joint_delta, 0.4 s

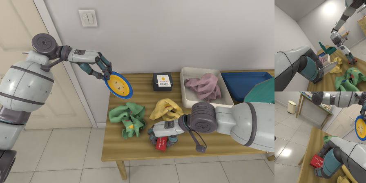R joints 76 67 -84 131 63 -41 -6, 458 -141 821, 1 0 -100, 33 94 0, 43, tips 21 23 153, 30 86 155, 6 85 155. L joints 63 31 -21 96 104 -85 -54, 684 99 1050, -3 -50 -86, 6 86 -51, 0, tips 22 -46 152, 30 -64 154, 5 -64 153. Torso joints 474. Base. Head -5 46. Camera 200 -6 1436, 70 -6 -72, -8 -100 0

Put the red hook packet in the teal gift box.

R508506507511511490502483t501511498i500495499m500497498 L500500500501500500500500t499494498i500505498m500502499 B500500500 E501500
